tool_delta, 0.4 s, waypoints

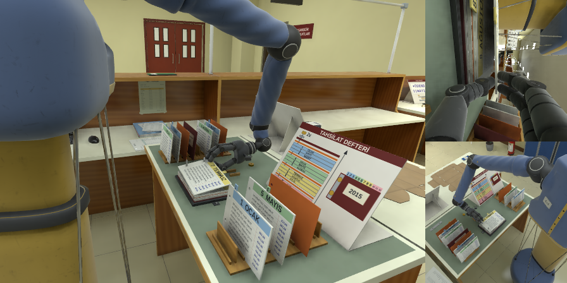R 9 459 1065, -91 19 -37, -17 -98 -8, 3, tips 0 -13 176, 15 12 177, -15 13 179. Base. Camera 1333, 1 33 94, 100 -3 0

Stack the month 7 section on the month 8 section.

R516496488524501500519t500488500i500507500m500507499 B500500500
